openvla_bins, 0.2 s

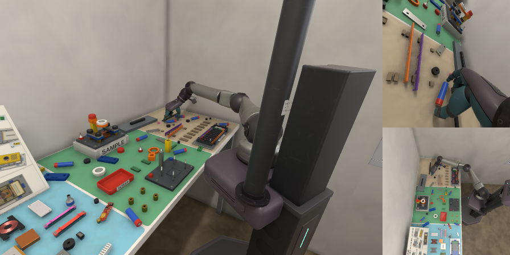R -126 -50 1240, -16 81 56, -86 16 -48, 52, tips 15 1 125, 15 92 126, 6 44 74, -10 40 66, -22 39 60. Base. Camera 487, 6 -91 -41

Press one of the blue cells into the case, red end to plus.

128 128 128 128 128 128 137 128 128 128 128 128 128 128 128 128 128 128 128 128 128 128 128 128 128
